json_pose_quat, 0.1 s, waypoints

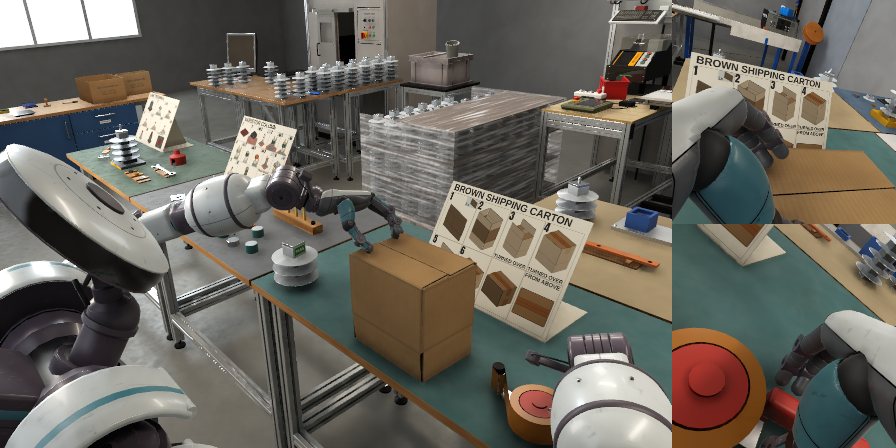R 838 -393 37, 0 -1 -100, 98 22 0, 56, tips 21 20 153, 33 96 154, 9 97 154. L 796 106 263, 8 -77 -63, -99 -1 -12, 71, tips 21 -12 153, 30 -103 155, 6 -103 155. Base. Camera 26 -706 796, 57 72 -41, 77 -64 -5
{"right": {"position": [0.838, -0.393, 0.037], "rotation": [0.003, 0.626, 0.780, -0.003], "gripper": 0.056, "thumb": [0.021, 0.020, 0.153], "index": [0.033, 0.096, 0.154], "middle": [0.009, 0.097, 0.154]}, "left": {"position": [0.796, 0.106, 0.263], "rotation": [0.261, 0.624, -0.653, 0.340], "gripper": 0.071, "thumb": [0.021, -0.012, 0.153], "index": [0.030, -0.103, 0.155], "middle": [0.006, -0.103, 0.155]}, "base": [0.000, 0.000, 0.000]}

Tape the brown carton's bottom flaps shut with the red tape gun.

{"right": {"position": [0.839, -0.392, 0.037], "thumb": [0.022, 0.020, 0.153], "middle": [0.008, 0.097, 0.154]}, "left": {"position": [0.798, 0.106, 0.256], "rotation": [0.260, 0.624, -0.656, 0.336], "gripper": 0.078, "thumb": [0.013, -0.007, 0.152], "index": [0.030, -0.102, 0.155], "middle": [0.005, -0.105, 0.155]}, "base": [0.000, 0.000, 0.001]}
